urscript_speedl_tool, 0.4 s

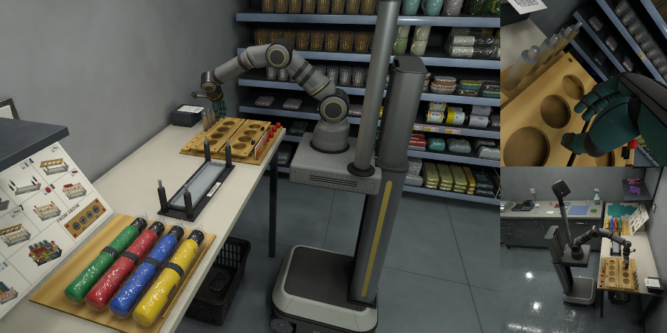R -146 565 1402, 0 100 -1, 32 1 95, 28, tips 13 19 104, 18 59 106, 3 59 106. Base. Camera 1524, -1 51 86, 100 2 0

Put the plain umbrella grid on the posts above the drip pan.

speedl(in_tool([0.002, 0.004, 0.018, -0.01, 0.00, 0.00]), a=5)
rq_move(168)
set_thumb([0.000, 0.000, 0.000])
set_index([0.000, 0.000, 0.000])
set_middle([0.000, 0.000, 0.000])
set_base([0.000, 0.000, 0.000])
